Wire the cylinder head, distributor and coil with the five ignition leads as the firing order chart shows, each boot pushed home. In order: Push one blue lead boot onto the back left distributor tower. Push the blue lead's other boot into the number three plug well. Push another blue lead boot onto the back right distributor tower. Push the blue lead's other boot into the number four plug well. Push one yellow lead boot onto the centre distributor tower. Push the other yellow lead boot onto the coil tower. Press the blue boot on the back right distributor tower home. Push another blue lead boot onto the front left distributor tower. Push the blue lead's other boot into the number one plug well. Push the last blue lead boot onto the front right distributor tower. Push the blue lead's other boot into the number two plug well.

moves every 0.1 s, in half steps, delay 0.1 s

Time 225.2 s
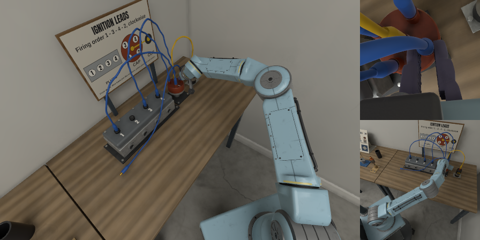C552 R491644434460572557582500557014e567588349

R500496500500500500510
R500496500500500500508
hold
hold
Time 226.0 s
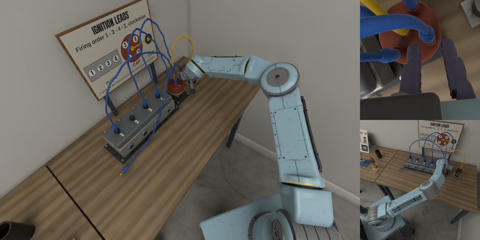C552 R493639428461572557583501556022e571582346

R498492445472516505519
R493496451470520506500
R488502455467520506500
R483504456467520506500
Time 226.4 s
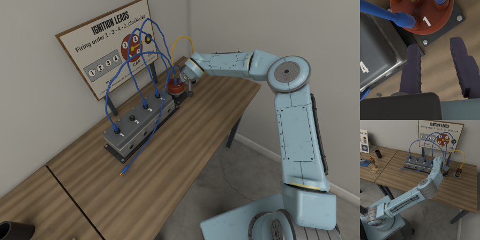C552 R492638418464581547589514544037e571577344

R481506452467520506500
R478508447467520506500e488500501
R475508444467520506500e490504502
R471510442467520506500
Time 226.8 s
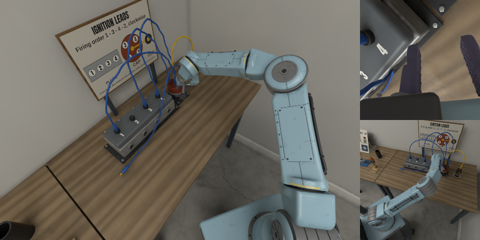C552 R487640406466590529594528521041e568576343

R466512438467520506500
R464512435470520506500
R463512433470520506500
R458514430467520506500
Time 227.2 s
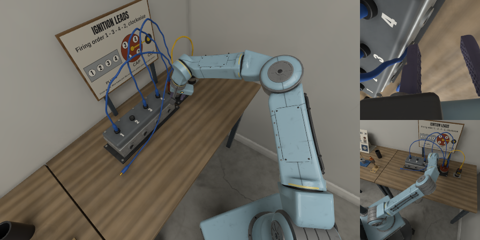C552 R479642391465593513594535498041e564576343

R454516427467518506500
R453516426467520506500e483516507
R450516425469520507500
R447518425469520507500
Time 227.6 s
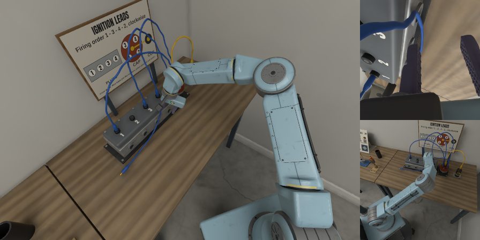C552 R468646375461592496590536475041e560579344

R447518425467520506500
R444518424467520506500
R443518426469520507500e475528510
R443518426469518507500e474532511
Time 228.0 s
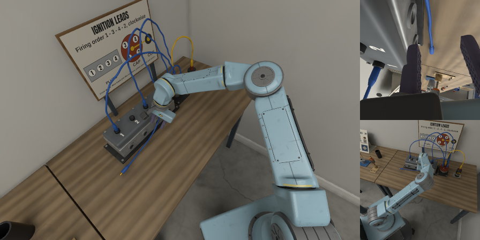C552 R456650358455587480582532453041e554583346

R443518430469520507500e473530510
R443520430469520507500e471530508
R444520432469520507500e470536509
R445518436467520506500e471540508
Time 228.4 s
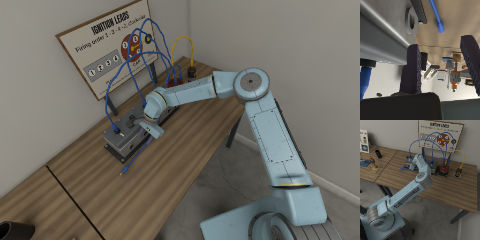C552 R445654344448580469574523436041e549588347

R447518439467520506500e471540508
R449520445470520506500e473540507
R449522448471520508500
R447526449471518508500
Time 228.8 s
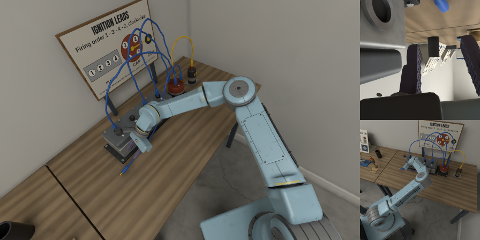C552 R432658330438567460560507420041e541599349

R453530457479514505500
R462536473490508502500
R476528487
R490512497498500501500
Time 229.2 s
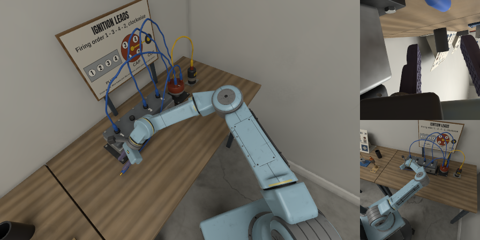C552 R423665323434562457554500416041e534606348

hold
hold
R507510493500498500491
R511522485500496503500
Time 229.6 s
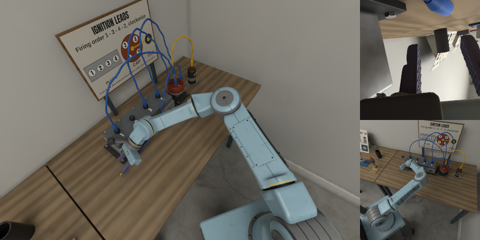C552 R423666323434561457555500416041e534607348

R508534487500496503500
R503538490498496501500
R501532494
R502524499
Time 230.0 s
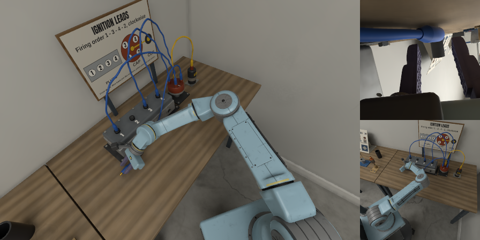C552 R425673320434560454557499418032e534611349

R500512500
hold
hold
R500500500500500500467
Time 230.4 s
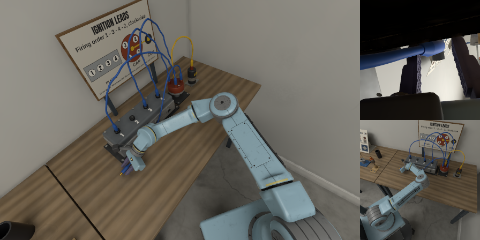C552 R425675320434560454557500418032e534614350

hold
hold
hold
hold
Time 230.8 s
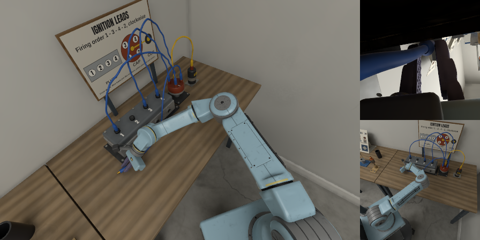C552 R425675320434560454557500418015e534614350

hold
hold
hold
hold
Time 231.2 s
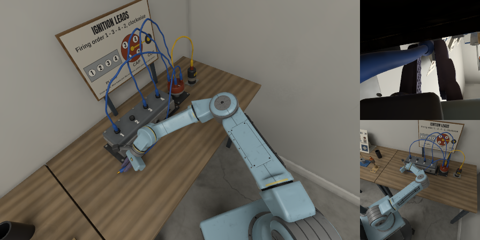C552 R425675320434560454557500418015e534614350

hold
hold
hold
hold
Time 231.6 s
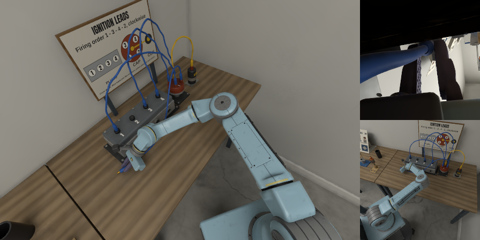C552 R425675320434560454557500418015e534614350

hold
hold
R502476503501500502500e508490501
R505452507503498500500e512468499
R509442509512490499500e507454495
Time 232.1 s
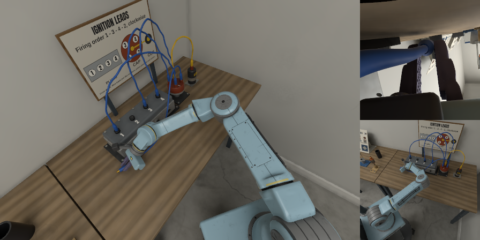C552 R425670321434560454557501418015e535611350

R511446512522482499500
R513454515529478499500
R515462514529478499500
R512468514528478498500
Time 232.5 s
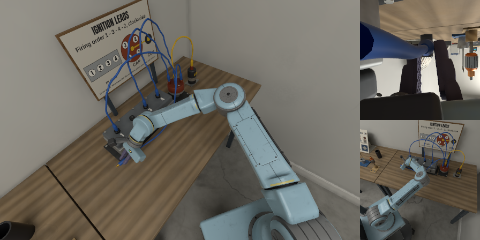C552 R428659324441569457569515429015e536599347

R513470518529478499500
R514472517529478499500
R515472518530476498500
R515472518530476498500
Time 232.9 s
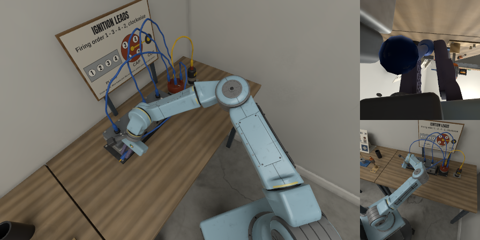C552 R431653328449578464580529448015e535590344

R515474521529478499500
R516474523529478499500e506470488
R516476523529478499500
R516476523529478499500
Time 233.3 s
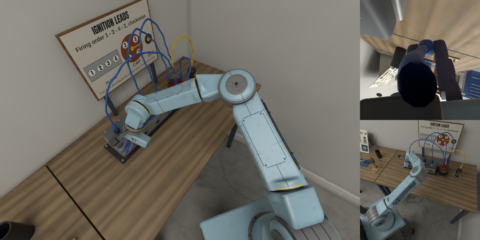C552 R435647333454585474588538470015e537583341

R517478525529478499500
R517478525529478499500
R517480525528478498500
R517482527529478496500
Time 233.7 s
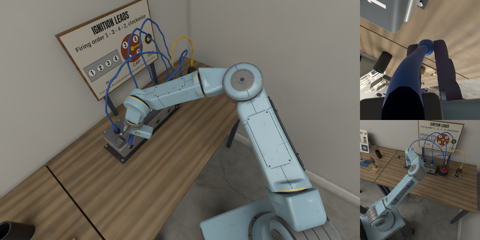C552 R439643338459590486591541494015e538575338

R515484528530478498500
R516484526529478499500
R516484526529478499500e511480492
R514486527529478499500
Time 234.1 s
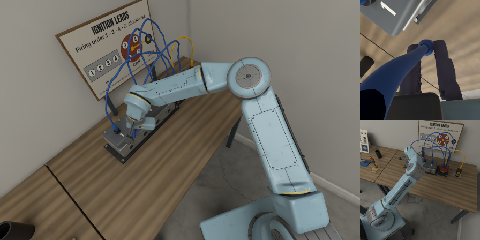C552 R442639344461592499590538519015e540570335

R513488525529478499500
R512488524529478499500
R511490526529478499500
R511492526529478499500
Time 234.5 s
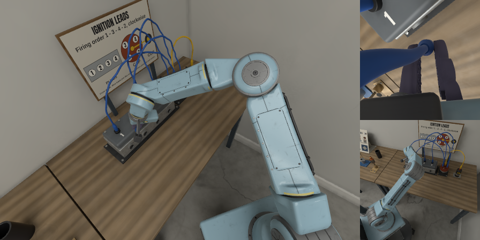C552 R445637350460591513585531542015e542566333

R510492525529478499500
R509492523529478499500
R506494525529478499500
R505496524530476498500e508490494
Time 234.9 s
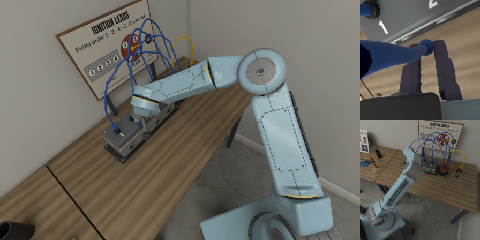C552 R446635355458588524577521560015e543563331

R503498522529476499500
R502496520527480500500
R498498521526482502500
R490504524517486500500
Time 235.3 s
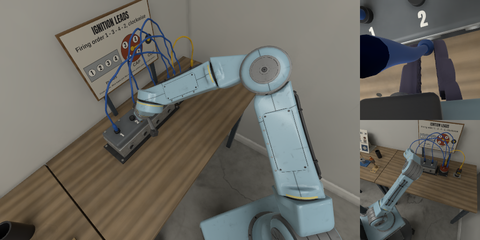C552 R447634360453581536565504576015e544560329

R487508526510492500500
R493506517
R499500506503500500500
hold
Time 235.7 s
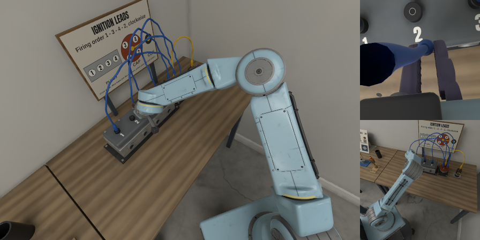C552 R445636364451579538562500579015e543562330

hold
R482498505
R462496512
R451500517499500498500
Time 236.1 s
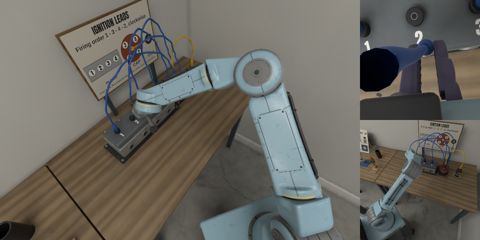C552 R442635365451579538562500579015e542562330

R452504519
R463510514
R479514508
R492512503
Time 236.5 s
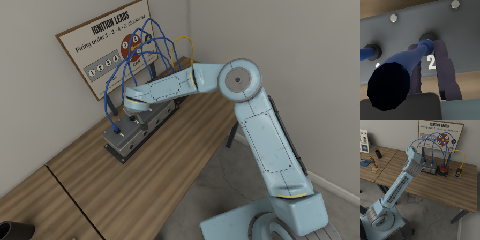C552 R433637368452579538562500579014e533569332

R498512501
R500516500e500512507
R500522500
R500532500
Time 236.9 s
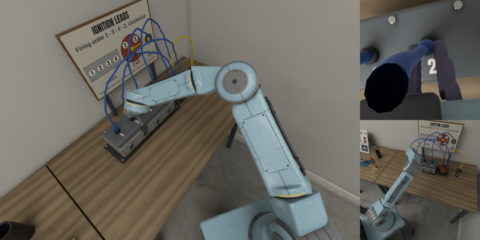C552 R433640368452579538562500579015e532571333

R500536500
R498534501
R500522500
R500510500
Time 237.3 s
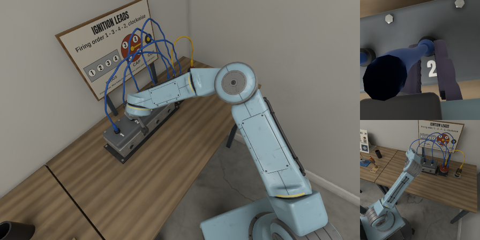C552 R433642369451578539562499579015e532571333

R500498500
R500496500
hold
hold
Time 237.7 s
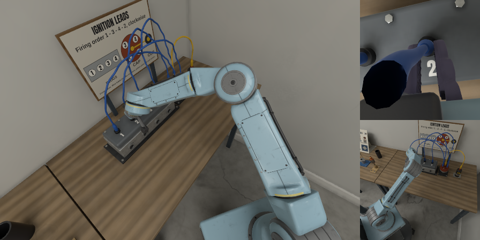C552 R433642369452579538562500579014e532572333

R499496498500500500510
R499496498500500500507
hold
hold
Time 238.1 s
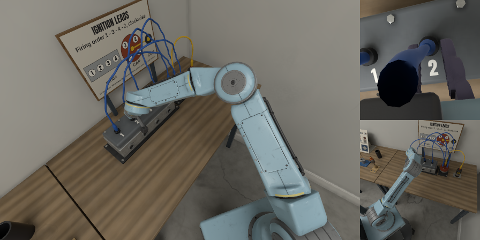C552 R433641368452579538562500579022e532571333

R510492493
R524476478
R542462463
R556454448e554438472
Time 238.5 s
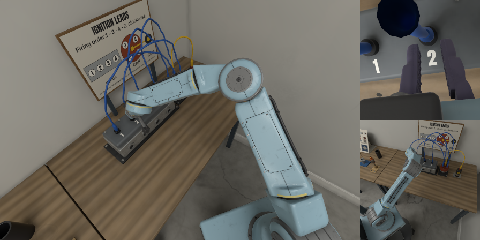C552 R438636364452579538562500579022e536565330

R566454441500500500528e562434466
R571462440
R565472447
R555482456
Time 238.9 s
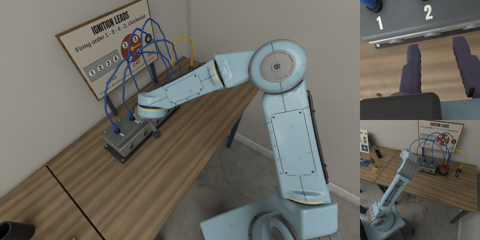C552 R452628351452579538562500578047e549551322

R535492470
R515496487
hold
hold
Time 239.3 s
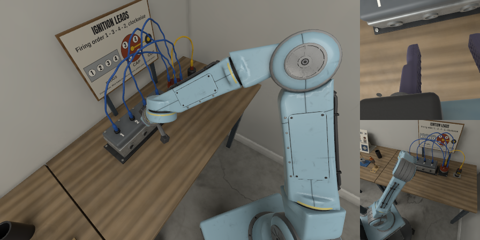C552 R457626348452579538562500578050e553547318

hold
hold
hold
hold
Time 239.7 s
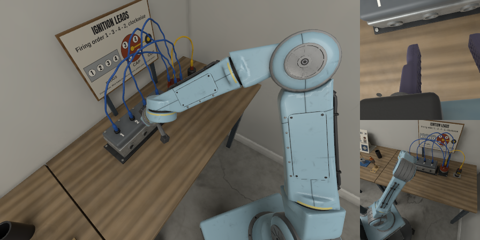C552 R457626348452579538562500579050e553547318

hold
hold
hold
hold
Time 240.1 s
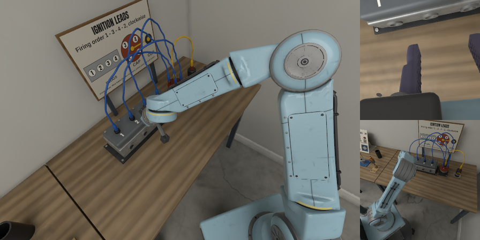C552 R457626348452579538562500579050e553547318

done
